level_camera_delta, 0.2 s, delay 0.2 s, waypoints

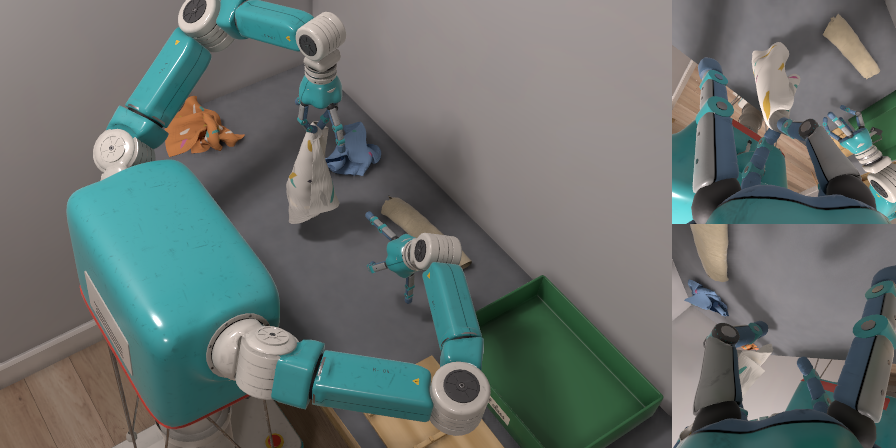R 129 1357 1076, -36 76 54, -83 1 -56, 50, tips 0 -32 123, 96 0 108, 0 32 123, -95 0 110. L -10 1138 1235, 0 100 0, 84 0 55, 0, tips 0 -1 121, 82 0 119, 0 -14 122, -75 0 122. Base. Camera 1484, 1 76 65, 100 -2 0

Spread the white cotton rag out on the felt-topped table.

R500499499498500500501i500500500m500500500r498500499 L500499501500499500500t500487490i503500498m500522487r500500500 B500500500
